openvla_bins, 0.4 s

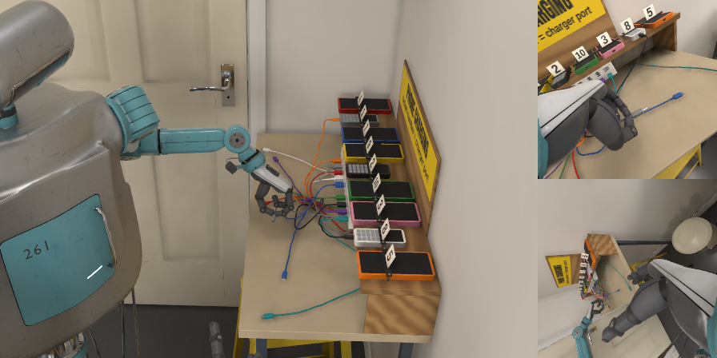R -58 289 1126, 8 -72 69, 58 60 55, 96, tips 15 -12 123, 21 106 124, 4 106 125. L 16 96 1632, -4 95 30, -99 -7 9, 0, tips 18 -37 106, 19 -53 108, 6 -43 70. Base. Camera 1072, 0 -83 -56

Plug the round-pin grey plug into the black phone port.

128 128 128 128 128 128 255 128 128 128 128 128 128 128 128 128 162 72 133 127 44 70 0 128 128 128 128 128 128 128 128 128 128 128 128
